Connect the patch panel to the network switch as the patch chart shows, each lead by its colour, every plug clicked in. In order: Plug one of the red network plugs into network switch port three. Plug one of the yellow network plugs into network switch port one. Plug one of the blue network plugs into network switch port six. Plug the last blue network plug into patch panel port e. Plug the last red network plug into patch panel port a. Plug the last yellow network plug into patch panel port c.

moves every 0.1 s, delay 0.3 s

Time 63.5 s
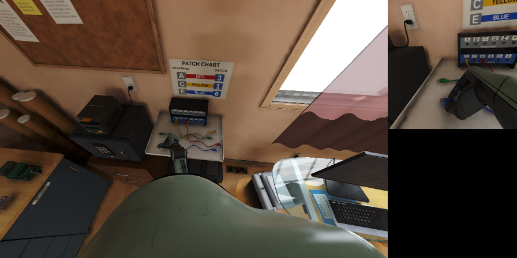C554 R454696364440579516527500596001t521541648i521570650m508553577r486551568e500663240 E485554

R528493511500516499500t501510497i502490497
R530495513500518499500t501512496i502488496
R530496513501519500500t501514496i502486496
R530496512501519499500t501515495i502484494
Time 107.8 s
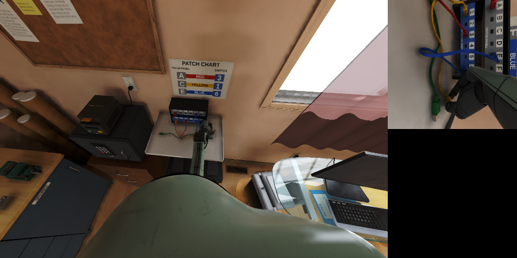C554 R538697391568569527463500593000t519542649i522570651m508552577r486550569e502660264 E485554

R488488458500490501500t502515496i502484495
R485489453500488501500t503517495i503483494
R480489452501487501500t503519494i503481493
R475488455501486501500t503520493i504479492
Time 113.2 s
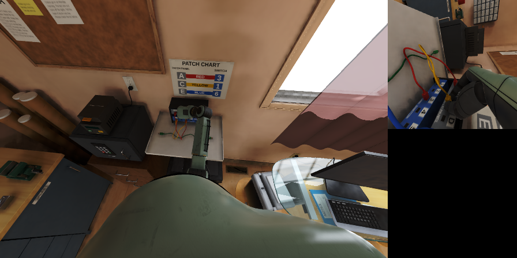C554 R489668409503569572400501503001t523542649i521569651m508554575r486551567e507651290 E485554

R500502505501501500500
R500501503501502500500
R499501500500502500500
R499501498500502500500
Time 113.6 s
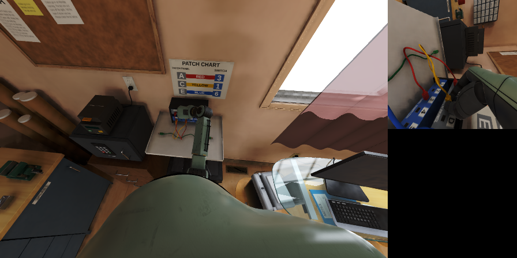C554 R490668410503569573400501503001t523542648i521569651m508554575r486551567e507651291 E485554

hold
R499500499t498517495i503483494
Rt498515496i503484495
Rt498510497i502490497
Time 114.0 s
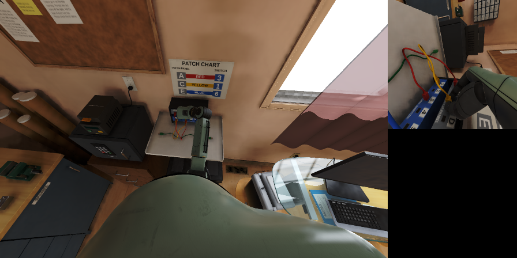C554 R489668408505569573400501506001t522542648i521569651m508554575r486551567e506652287 E485554

R500500500t498513496i502487496
R500500503t498515495i502485495
R501501506500499500500t499517494i503483494
R501501508500498500500t499519494i503481493
R501501510500497500500t499520493i504479492
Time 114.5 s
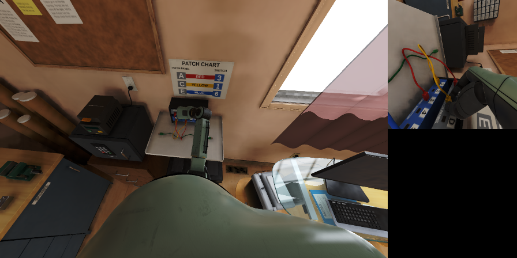C554 R489668408505568573400501506002t521541649i521570651m508554575r486551567e506652287 E485554

R501502510t498520493
R501502510t499519494
hold
hold
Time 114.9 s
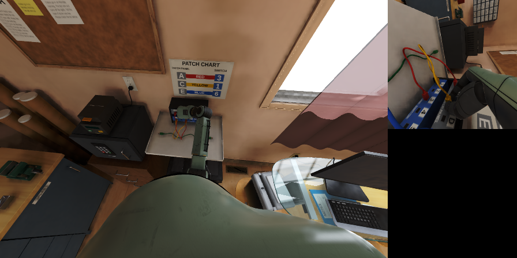C554 R489668410503569572400501503001t522542648i522569651m508554575r486551567e507651291 E485554

R500502506501501500500
R499502503501502500500
R499502501500502500500
R499502499500502500500
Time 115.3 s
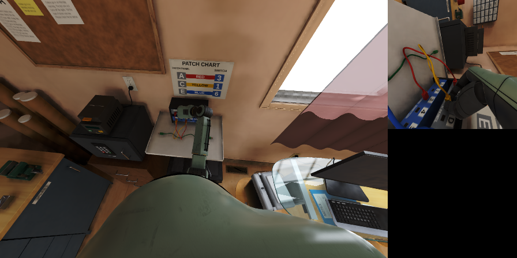C554 R490668410503569572400501503001t524542648i523569651m508554575r486551567e507651291 E485554

R499501499
hold
Rt501520493
hold
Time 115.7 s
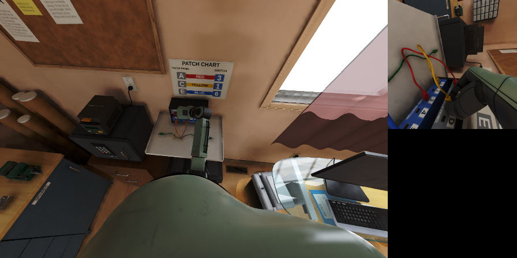C554 R489668408505569573400501506001t522541649i523569651m508554575r486551567e506652288 E485554

hold
R499501499
R499501498
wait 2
R500501499t501510497i501489496
R501501500t501500500i500499500
Rt500499500i500501500
hold
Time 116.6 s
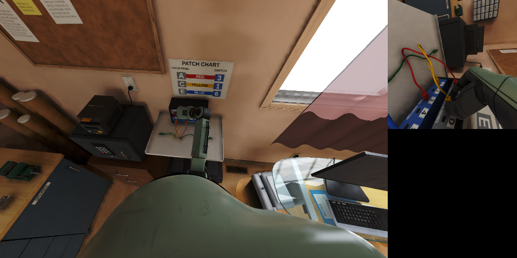C554 R489668408505568573400500506001t522541649i523569651m508554575r486551567e506652287 E485554

Rt500499500i500500499
Ri500501500
Rt500495500i500505500m500500501r500500501
R500499500t499495500i499507499m500500502r500498506
Rt499497500i499504499m500498509r500497508
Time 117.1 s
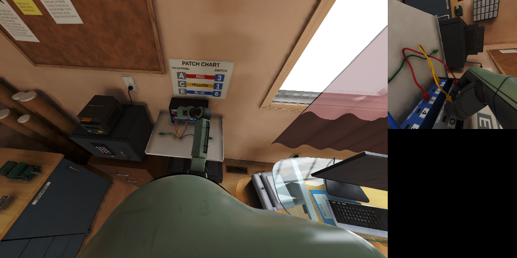C554 R490668408505569573400501506005t521539649i522572651m508554575r486551567e506652287 E485554

Rt499500500m500498509r500497508
Rt499501500i499499500m500498506r500499506
Rm500499504r500500504
Rt498501500m499500503
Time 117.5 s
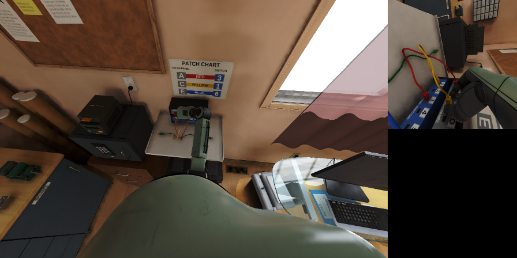C554 R490668408505569573400501506011t521535649i521577650m508552582r487549574e506652288 E485554

hold
Rt498501499m500501502r500500501
Rm500501502
R500499500
R500496498
R499492495
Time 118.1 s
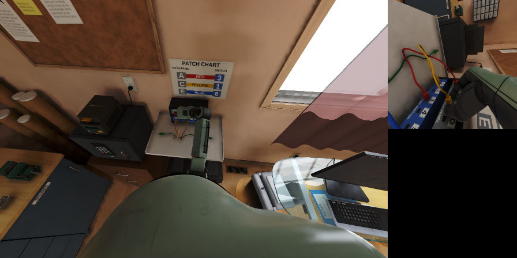C554 R490668408505569573400501506009t520536649i521577650m508552588r487548579e506652288 E485554

R499487491t500500501
R500483487t501497501i500502500
R505484485500501500500t501494500i499506500
R511487484500503500500t501491500i499509500
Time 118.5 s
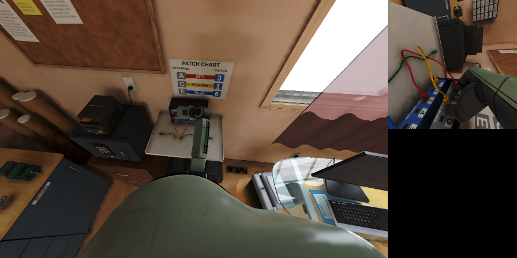C554 R489665406505569573400501506009t519536648i521577650m508552589r487548580e506652287 E485554

R519491481500504500500t500489500i499510500
R527494478500505500500t500491500i499508500
R533495475500507500500
R537494473501508500500
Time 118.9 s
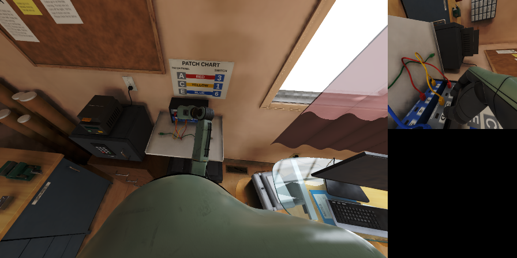C554 R493658399507568573400501509020t520529649i520584650m508552589r487548580e506654284 E485554

R538495472500508499500i500501500
R538495472500508499500
R538495473500508500500
R536495474500507500500
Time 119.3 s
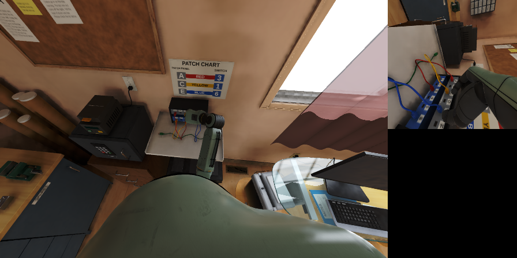C554 R508656387514568572402500519030t519522649i519590650m508552589r487548580e509657274 E485554

R532496477500506500500
R526497481500506500500
R518498487500505499500
R511499492
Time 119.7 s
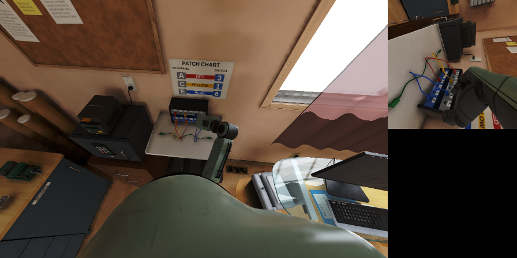C554 R524653375522567571405500530031t519522649i520590650m508552589r487548580e511659266 E485554

R507500496
R504500498500501500500
R502500499
hold
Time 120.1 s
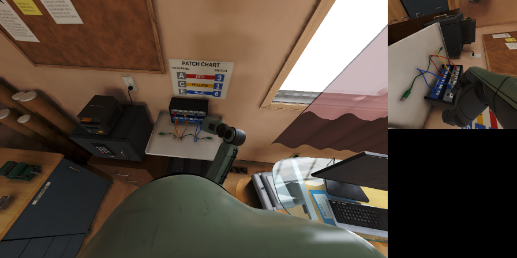C554 R532653370526567570406500535031t519522649i520591650m508552589r487548580e511660262 E485554

hold
hold
hold
hold
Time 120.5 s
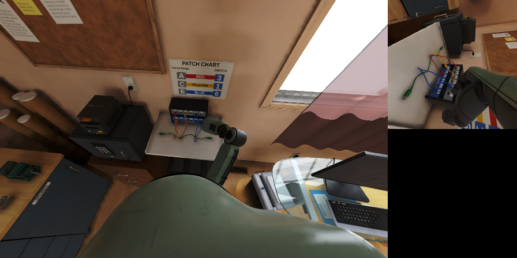C554 R533653369526567570406500535031t519522649i520591650m508552589r487548580e511660262 E485554

hold
hold
hold
hold
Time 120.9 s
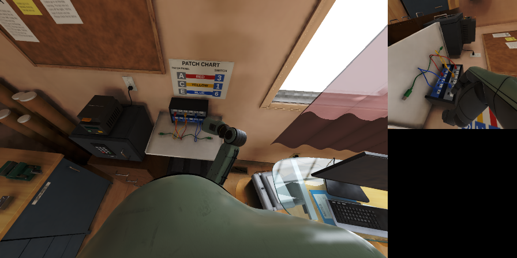C554 R533653369527567570407500535031t519522649i520591650m508552589r487548580e511660262 E485554

hold
